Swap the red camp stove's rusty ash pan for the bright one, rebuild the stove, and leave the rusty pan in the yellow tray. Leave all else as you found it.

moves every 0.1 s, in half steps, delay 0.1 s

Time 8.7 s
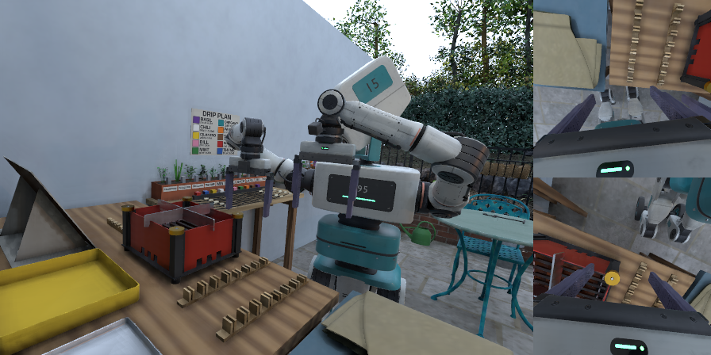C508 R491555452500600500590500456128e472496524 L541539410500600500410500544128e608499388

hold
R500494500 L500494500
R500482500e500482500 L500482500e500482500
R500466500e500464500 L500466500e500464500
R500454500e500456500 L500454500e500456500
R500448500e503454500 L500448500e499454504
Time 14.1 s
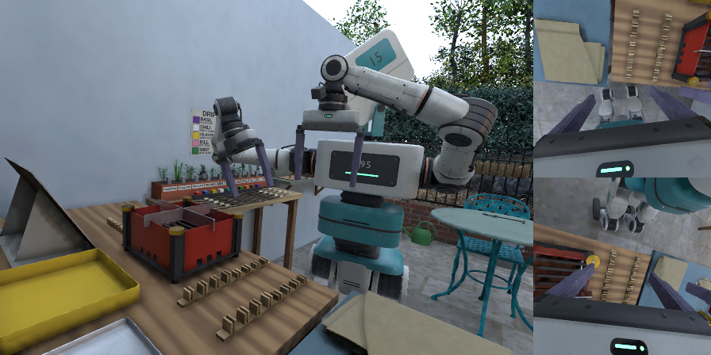C508 R497535440535593487579463452128e459511510 L541520410500600500410500544128e608480388

R516490482506490514500e498468458
R511490483504492516500e500466463
R507490485504494516500e503462469
R504490487505496517500e506460469
R502488490505496517500e507458476
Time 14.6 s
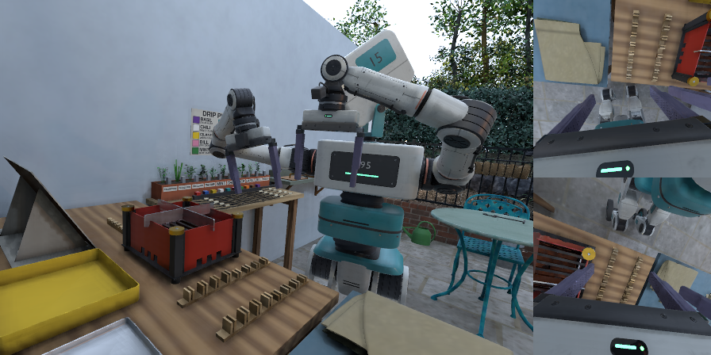C508 R500533435523597494587477456128e460501500 L541520410500600500410500543128e608480388

R499488493504498516500e509462480
R497488494504498516500e509464483
R496490496503500514500e510466487
R494490497503500514500e509470492
R496492499503500511500e509474492
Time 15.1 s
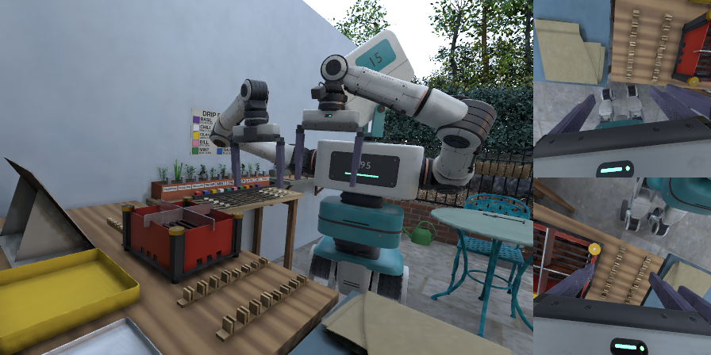C508 R499530433508600498590492457128e462491495 L541520410500600500410500544128e608480388

R496492499501500510500e507478496
R496494499501502507500e506484497
R496496499500502506500
R499498499500500503500
R500498500
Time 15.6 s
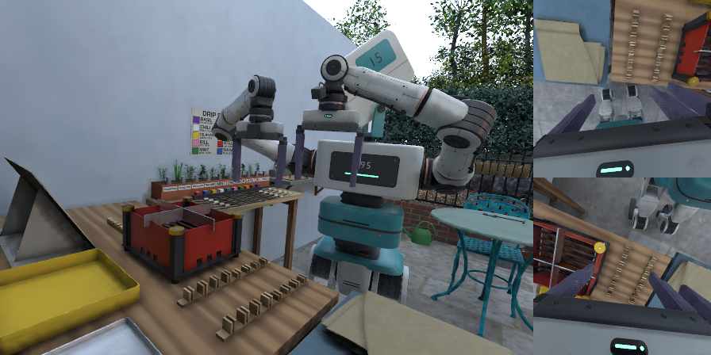C508 R498528433500600500590500456128e463487494 L541520410500600500410500544128e608480388

hold
hold
B500500499
B500500494
B500500487
B500500479
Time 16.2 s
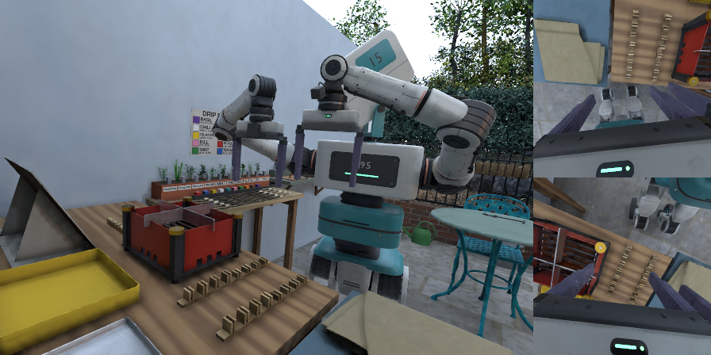C508 R497528434500600500589500455128e464487497 L540520410500600500410500545128e606480388

B500500472
R499500501 B500500465
B500500458
L499500501 B500500452
B500500447
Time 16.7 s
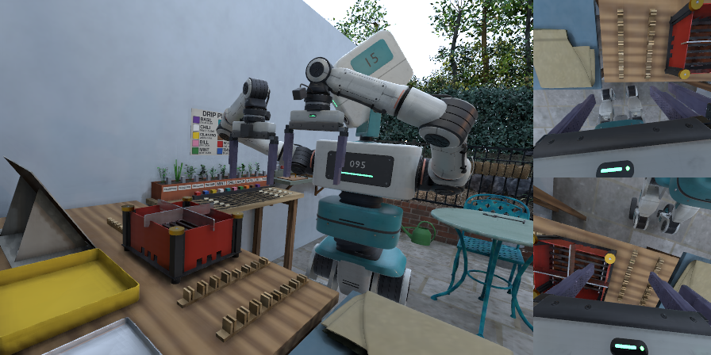C508 R492528445500600500584500446128e466487511 L532520417500600500416500554128e596480388

B500500441
B500500436
R500500503 B500500432
B500500428
B500500424
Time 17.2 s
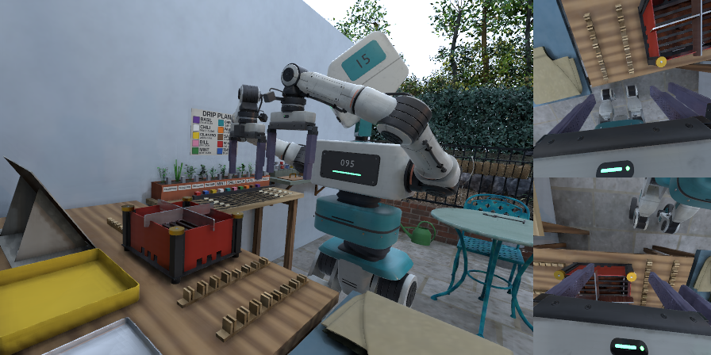C508 R485528474500600500567500426128e478487547 L517520436500600500433500574128e568480392

B500500421
L500500503 B500500420
B500500419
B500500418
B500500417
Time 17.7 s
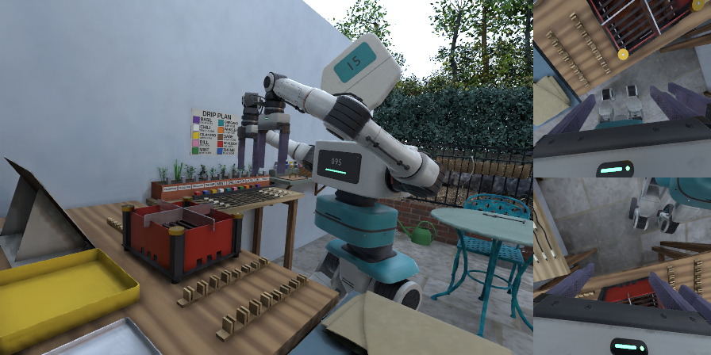C508 R486528504500600500544500410128e497487574 L506520460500600500456500590128e546480402

B500500418
B500500419
B500500421
B500500424
B500500427
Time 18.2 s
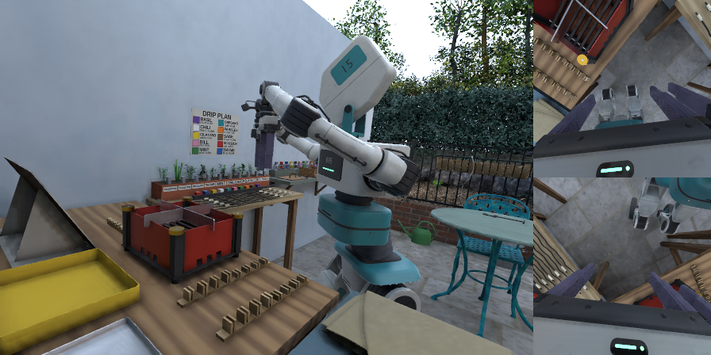C508 R499528540500600500512500401128e536487604 L503520491500600500488500599128e519480426

B500500431
B500500436
L499500499 B500500440
B500500445
R499500499 B500500451
